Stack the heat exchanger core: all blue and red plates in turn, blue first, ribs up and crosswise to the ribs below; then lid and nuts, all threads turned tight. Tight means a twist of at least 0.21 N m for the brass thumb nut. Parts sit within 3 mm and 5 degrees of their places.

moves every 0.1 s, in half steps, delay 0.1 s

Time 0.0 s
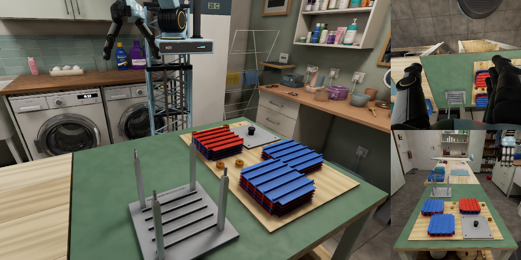C526 R442521457500600500594500533152t500408676i530590678m500590678r470590678e445378546

hold
B504500498
B513500492
B525500484
B537499477
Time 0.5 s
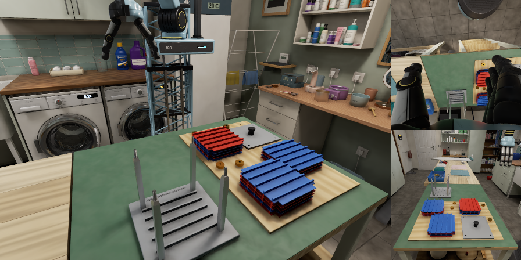C526 R441521454500600499595500532152t500408676i530590678m500590678r470590678e445378544

R500502497 B548499471
B556498467
B561498463
R498500499 B563498462
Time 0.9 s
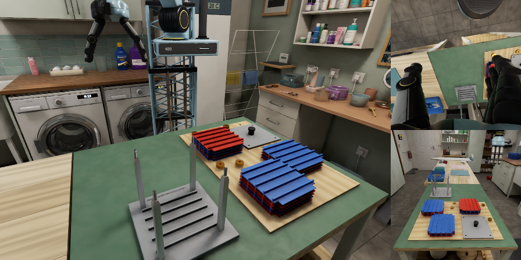C526 R432521436500600499597500523152t500408676i530590678m500590678r470590678e445378527

B563498462
B560498464
B554498468
B545499473
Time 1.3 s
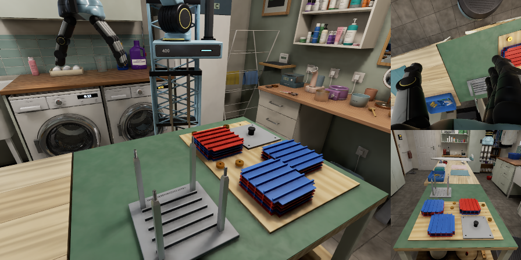C526 R419521415500600500599500512152t500408676i530590678m500590678r470590678e443378504

B534499480
B522499487
R500498503 B510500495
hold
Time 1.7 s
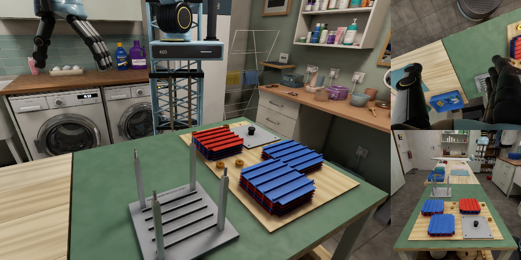C526 R412521405500600500600500506152t500408676i530590678m500590678r470590678e440378491

hold
hold
hold
Ri500502499r500502499
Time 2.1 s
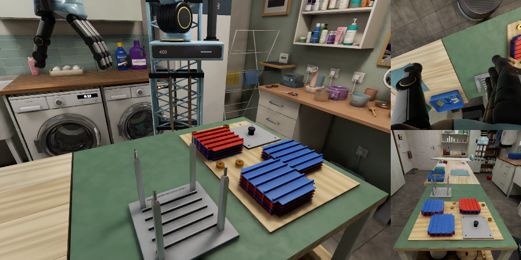C526 R413521405500600500600500507152t500408676i530590678m500590678r470590678e440378490

Ri500511495r500511495
Ri500517491r500517491
Ri500523487r500523487
Ri500521487r500521487
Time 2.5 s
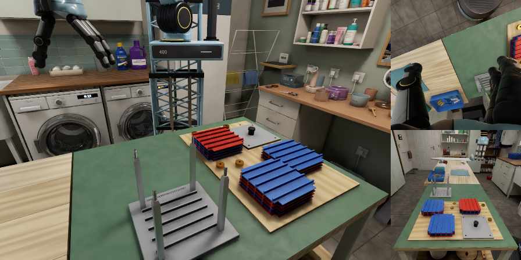C526 R413521405500600500600500507152t500408676i530603672m500590678r470603672e440378490

Ri500518487r500518487
hold
hold
hold
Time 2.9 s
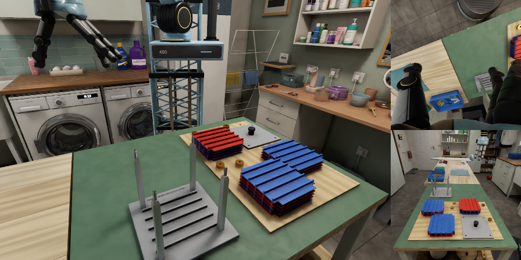C526 R413521405500600500600500507152t500407676i530623658m500590678r470623658e440378491

R510484497
R526472492
R564474481500504500500
R600486470500510500500
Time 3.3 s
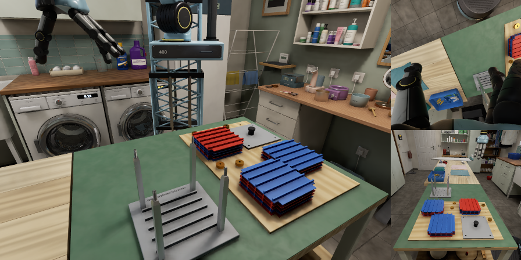C526 R415518405500600499600500506152t500407676i530624658m500590678r470624658e442377492

R622496461500516500500
R627498461500522500500
R629498462500528500500
R629498462501532498500
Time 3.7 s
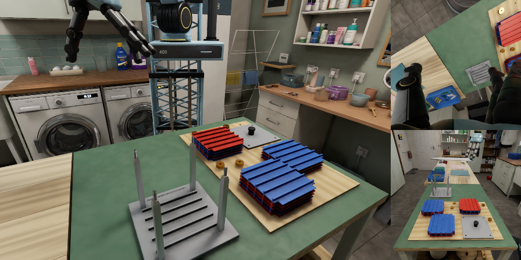C526 R443516396499600499600501492152t500407676i530624658m500590678r470624658e451376488

R630500460501534498500
R628500459500534500500
R627502461498534499500
R629500462498534499500
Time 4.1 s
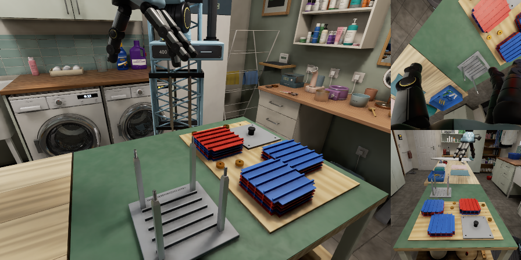C526 R468516388499600500595501469152t500407676i530624658m500590678r470624658e462378481

R629500462500534497500
R627502461500534497500
R627504461498534499500
R629510462500534500500
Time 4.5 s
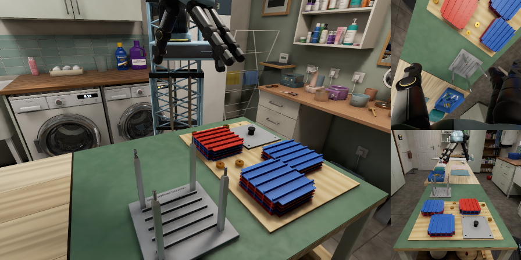C526 R499517378500600500582500442152t500407676i530624658m500590678r470624658e474382472

R626522462498534499500
R622534461498534499500
R616548465498532499500
R611564466498532499500
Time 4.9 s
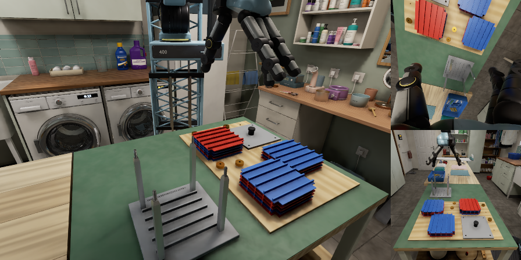C526 R526522370500600500564500423152t500407676i530624658m500590678r470624658e488389462

R601582469498528499500
R588596473497520500500
R570610480497512500500
R555618484497506498500
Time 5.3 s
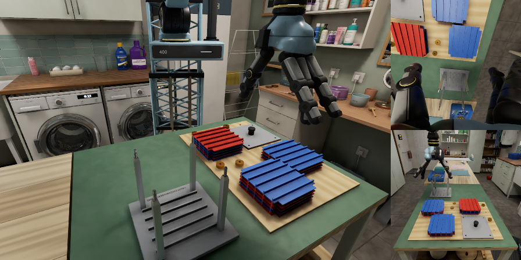C526 R548541364499600500548501412152t500407676i530624658m500590678r470624658e503403450

R538626486
R526626489
R514614495498500499500
R507596498
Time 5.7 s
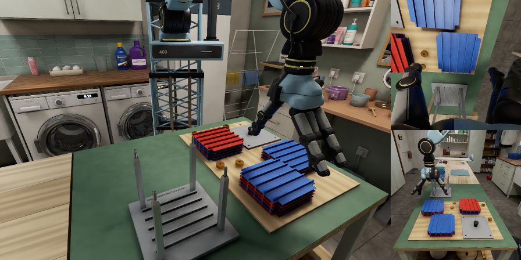C526 R556567361500600500546500411152t500407676i530624658m500590678r470624658e513421439

R500570500
R497546500
R497522500
hold
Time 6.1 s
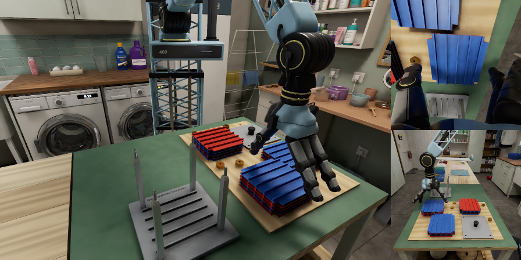C526 R557581361500600500546500411152t500407676i530624658m500590678r470624658e516431434

R498500499
hold
hold
hold
R500510500
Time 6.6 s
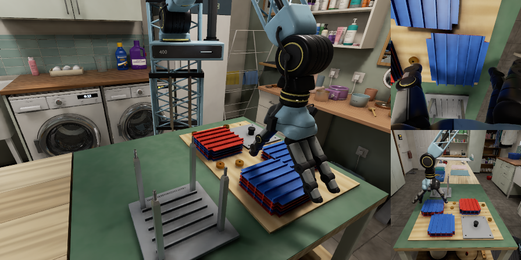C526 R557581361500600500547499411152t500407676i530624658m500590678r470624658e516431433

R501522498
R501530498
R501528498
R500522500
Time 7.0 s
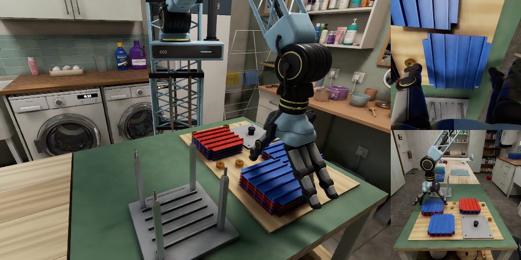C526 R557586361500600500547500411152t500407676i530624658m500590678r470624658e517434432

R499518502
R499512502
hold
hold
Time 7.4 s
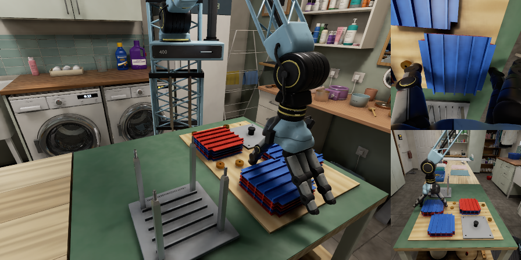C526 R557590361500600500547500411152t500407676i530624658m500590678r470624658e517437431

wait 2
R500500500t500503500m500497500
R500502500t500505500m500495500
R500500500
Rt500504500m500496500
Rt500504500m500496500
Rt500502500m500501500
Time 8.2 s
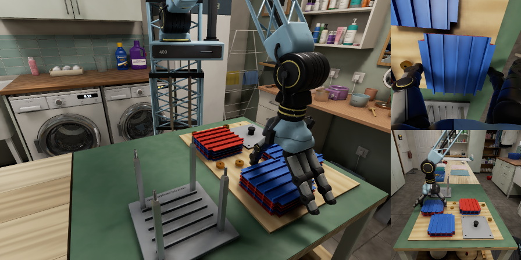C526 R557590361500600500547499411148t500413676i530624658m500584678r470624658e517437431

Rt500503501i500499500m500493502r500499500
R500498500t500507503i500496503m500484504r500496503
R500494500t500511504i500493506m500478505r500492506
R500486500t500512504i500493505m500481504r500493505
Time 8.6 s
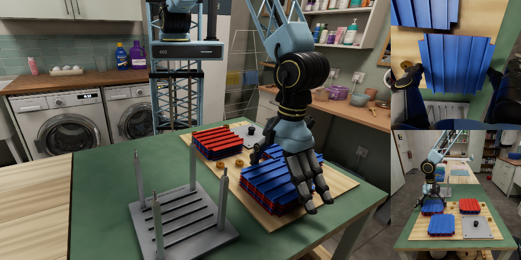C526 R557589361500600500547499411145t500413676i530618663m500582679r470617663e517437431

R499472502t500514503i500494504m500481503r500495503
R499452502i500495504r500498501
R498422499500502500500i500492505r500501499
R497394498500506500500r500503498
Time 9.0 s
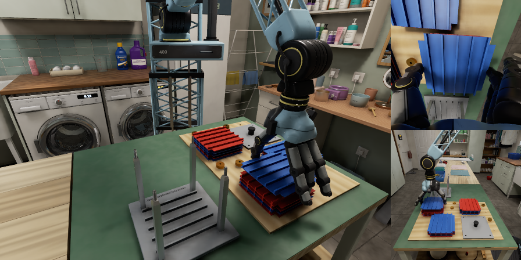C526 R557582361501600499546499411144t500414676i530610668m500582678r470605672e517433433

R484384495500526500500
R467388490502550501500t500512503i500495502m500480504
R448408483502566501500
R432428477502574501500i500495502r500503498
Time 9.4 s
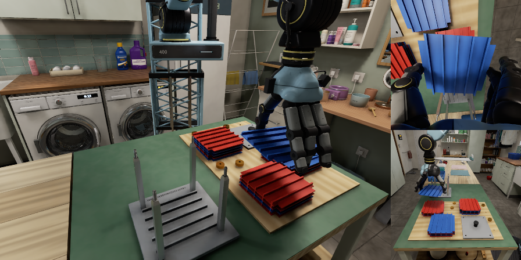C526 R552558359500600499522499402144t500415676i530602673m500582678r470605672e514418441

R419448471502578501500i500494503
R411460468500578500500
R406476469500576500500
R404486468502576501500
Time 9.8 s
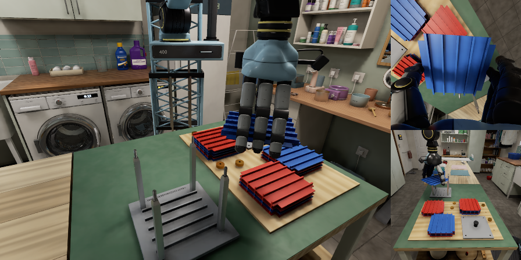C526 R534547353500600499464499407144t500414676i530596676m500582678r470605673e510411445

R402494467502578501500
R402498467500574500500
R395500466500562500500
R388502463500546500500
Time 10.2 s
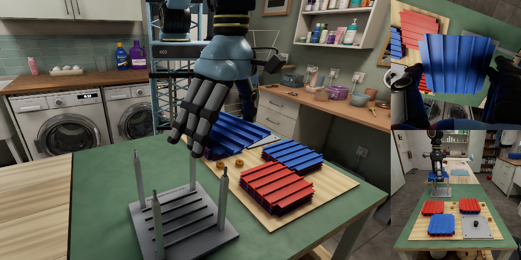C526 R513546346500600500419500441144t500414676i530595676m500582678r470605673e507413443

R398508466500524500500
R418514473
R448520483499500502500
R473522492
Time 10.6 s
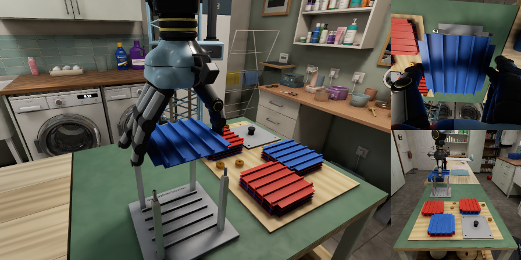C526 R494548340500600501411501455144t500415676i530595676m500582678r470605673e498417437

R491516496
hold
hold
hold
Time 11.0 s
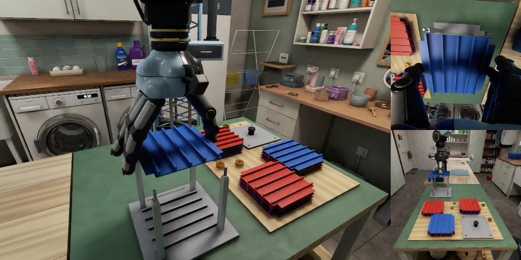C526 R490551338500600500411500455144t500415676i530595676m500582678r470604673e497419435

hold
hold
R505512494
R508524486
R508534486
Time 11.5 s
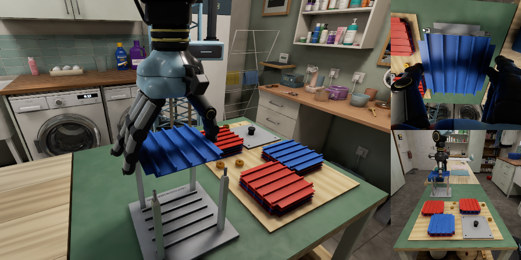C526 R491552338500600500411500455144t500415676i530595676m500582678r470605673e497420435

R503538492
R500542500
R500546500
R500564500
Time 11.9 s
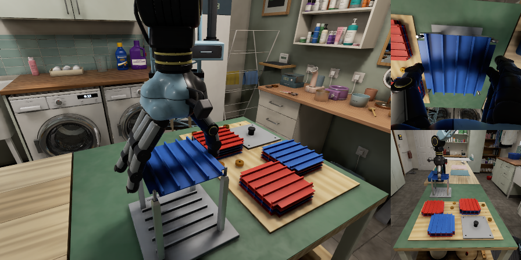C526 R492560336500600500411500455144t500415676i530595676m500582678r470605673e497426431

R500578500
R500590503
R500590500
R500584500
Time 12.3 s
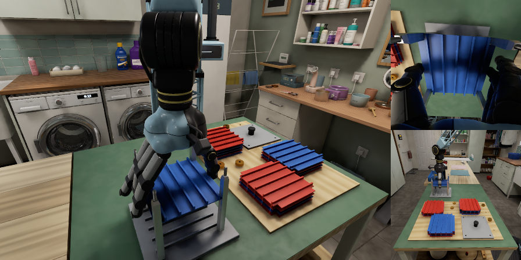C526 R492577336500600501411500454144t500415676i530595676m500582678r470605672e498435426

R500576500
R499558502
R499538502
R500518500
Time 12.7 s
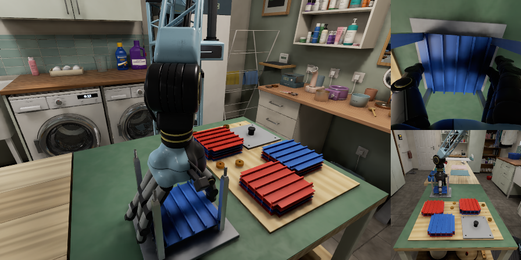C526 R492593336500600501411500454144t500415676i530595676m500582678r470605672e497447421

R500508500
hold
hold
Rt500506502m500490503r500502499
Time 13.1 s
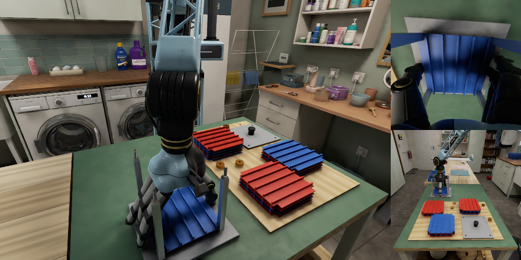C526 R492595336499600500411499455144t500415676i530595676m500582678r470605672e498448421

R502500501t500501500m500500501r500501500
Rt500499500m500501500
R500494500
R498474499t500498500m500499500
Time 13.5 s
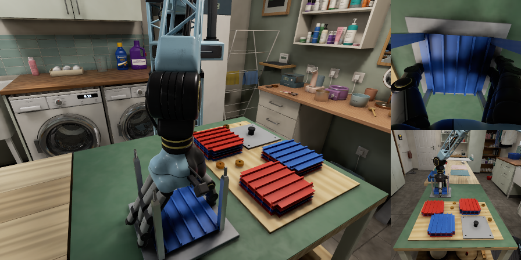C526 R492595336500600500411500454147t500414676i530595676m500585678r470605672e498448421

R500448500i500502499m500501500r500502499
R499414502t500495500i500504498m500505500r500503498
R499388502i500516491m500506500r500509494
R500370500i500519489r500509494
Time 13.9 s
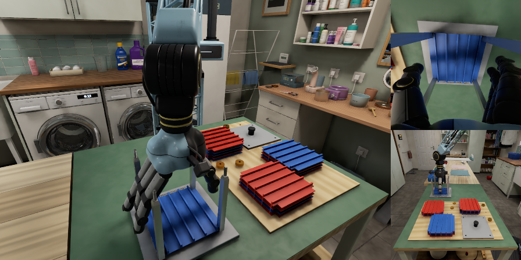C526 R492582336500600499411500454152t500409676i530598675m500588678r470606671e497440424

R500366503i500518488r500508494
R507370518501494498500i500514490r500506495
R516382539503484500500i500509492r500505496
R528414576502464501500i500506495r500506495
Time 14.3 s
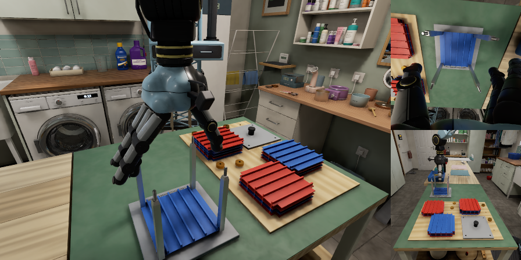C526 R492557337500600499412500453152t500408676i530618662m500591678r470613667e497422433

R539450607502442501500
R546480625502430501500r500505496
R547494628502424501500r500505496
R548506629503422500500r500505496
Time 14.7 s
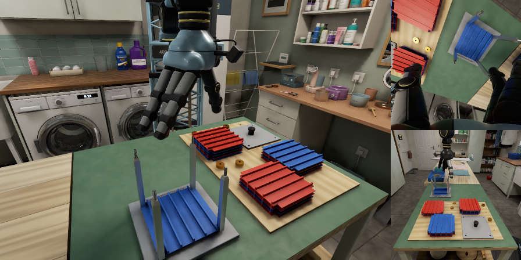C526 R501544362500600498441499419152t500408676i530624657m500591678r470616665e497402449

R548510629503422500500r500505496
R545518626503422500500r500505496
R545528624503422500500r500505496
R543542620502426501500r500505496
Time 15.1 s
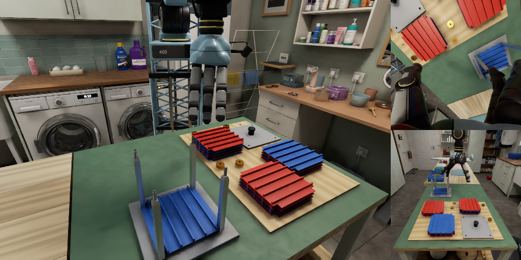C526 R511547389500600498497498400152t500408676i530624657m500591678r470621661e494391462

R540558613500432500500
R537576600503448500500
R530592583503468500500
R521596556501486498500r500502498
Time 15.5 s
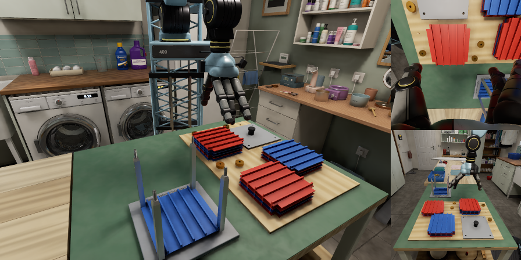C526 R520562412500600499542499409152t500408676i530624657m500591678r470623659e496389464

R510588533
R504566515
R501544506r500503497
R499522502
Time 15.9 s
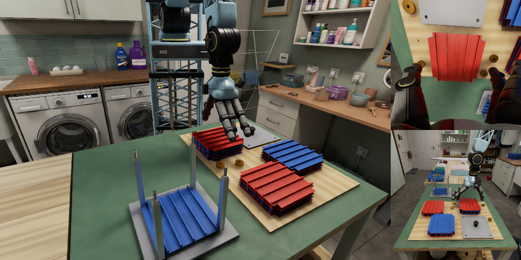C526 R522579419501600499545499411152t500408676i530624657m500591678r470623659e504399454

hold
hold
R500500500
hold
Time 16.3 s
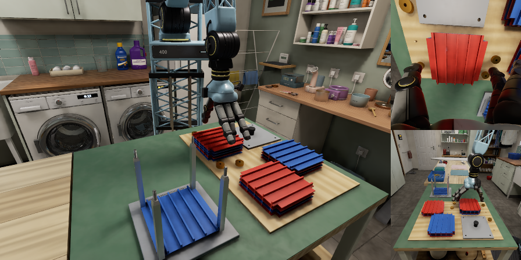C526 R522580419501600499545499411152t500408676i530624657m500591678r470623659e505402452

hold
hold
R500512500
R503526500
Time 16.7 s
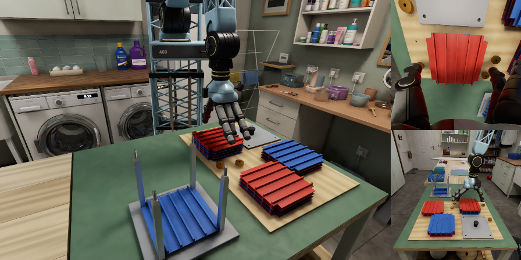C526 R522581419501600499545499411152t500408676i530624657m500591678r470623659e505402452

R503532500
R503530500
R500526500
R499522502
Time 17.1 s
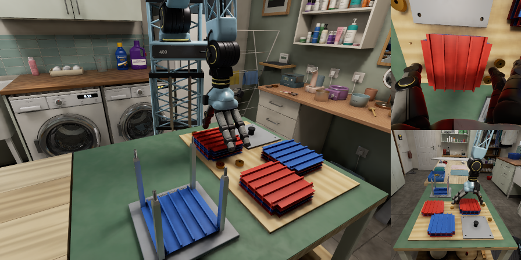C526 R523587419501600499545499411152t500408676i530624657m500591678r470623659e507407448

R500512500
hold
hold
Rt500502500m500498500r500502498
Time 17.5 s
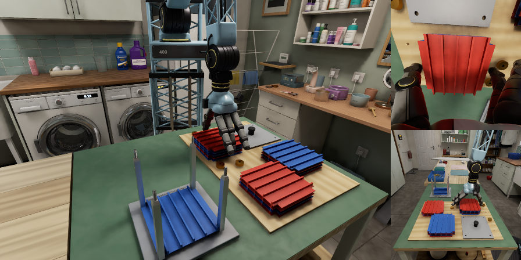C526 R523590419501600499545499411152t500408676i530624657m500591678r470623659e508409446

R500502500t500505500m500495500
R500500500t500505500m500495500
Rt500504500m500495500
Rt500504500m500495500
Rt500499500m500499500
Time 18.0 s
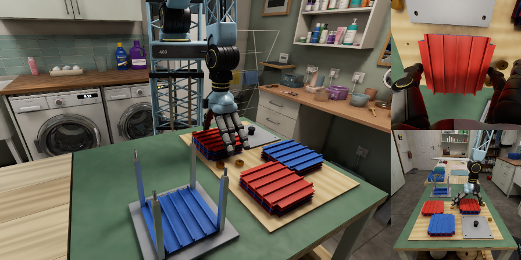C526 R523590419501600499545499411148t500413676i530624657m500585678r470622660e508409446

Rt500504502i500498502m500492503r500502498
R500498500t500509503i500493505m500485504r500498502
R500494500t500513504i500493506m500480505r500494505
R500488500i500492506r500492506
R500470500t500513503i500492506r500492506
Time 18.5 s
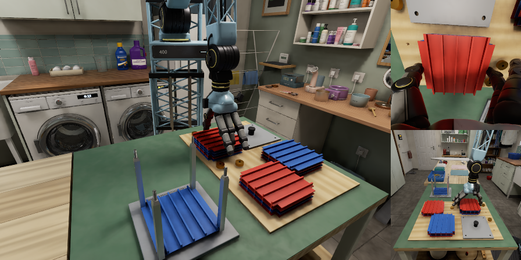C526 R523590419501600499545499411145t500414676i530620661m500582679r470620662e508409447

R497450498i500492506r500493505
R494422488t500513503i500492505m500481503r500493505
R491398476i500492505
R481390456i500492505r500497502
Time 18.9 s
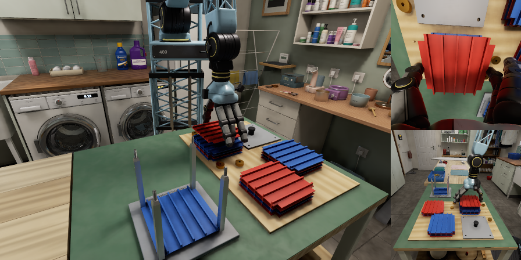C526 R522579418501600499545498411144t500415676i530610669m500582679r470610669e504401453

R474396435i500492505r500500499
R466412412
R461430398i500497501m500480504r500499501
R456448389502500501500r500493504
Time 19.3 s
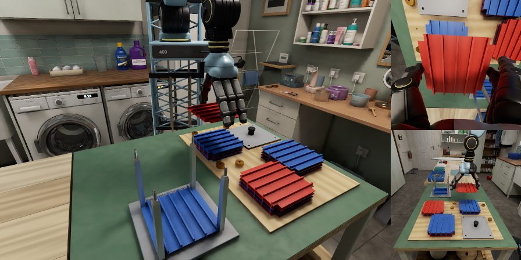C526 R517557404501600498545498411144t500415676i530600674m500582678r470606671e492390462

R452460384502500501500i500499500m500481504r500494503
R452474381i500497501r500501499
R451482378500500500500
R451490378i500496501
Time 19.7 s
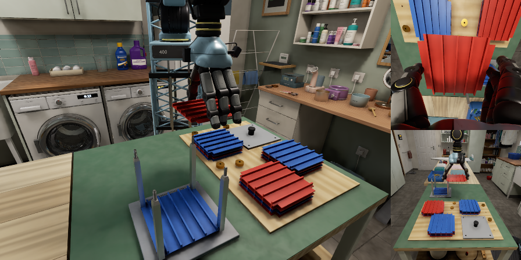C526 R507547380500600500545500411144t500414676i530598675m500582678r470598676e484394456

R451496378
R453502380
R455506384
R459512399
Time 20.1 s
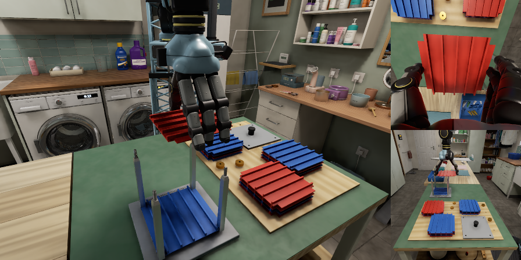C526 R498546357500600501545501411144t500414676i530594676m500582678r470602674e479406443

R467518420
R480524450
R492526474
R498518493
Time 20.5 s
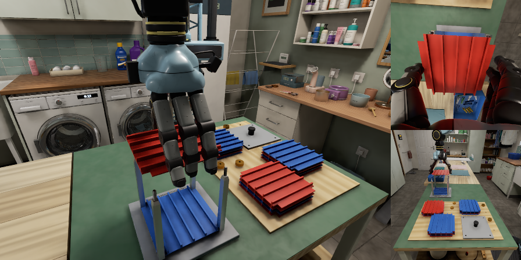C526 R489550336500600501545501411144t500414676i530594676m500582678r470603674e476420433

hold
R500500500
hold
R500500500
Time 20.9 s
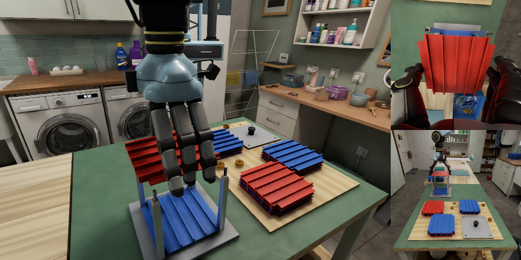C526 R489552335500600500545500411144t500414676i530594676m500582678r470603674e476422432

hold
hold
hold
R509510504
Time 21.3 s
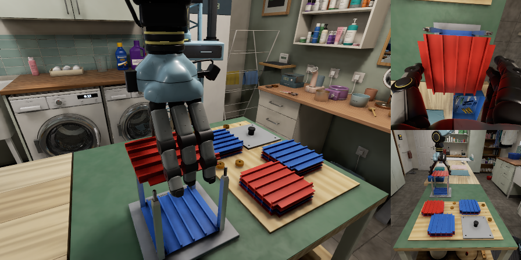C526 R489552334500600500545500411144t500414676i530594676m500582678r470603674e476421432

R518520509
R517530508
R509536504
R503540502
